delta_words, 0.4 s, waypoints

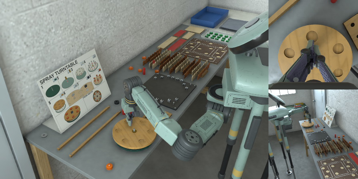R -30 920 1072, -7 99 15, 93 1 36, 0. Base. Camera 992, 0 56 83, 100 1 0

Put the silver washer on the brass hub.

R left 10 up 25 away 74 tipnear 2 tipright 1 open 40 B500500500
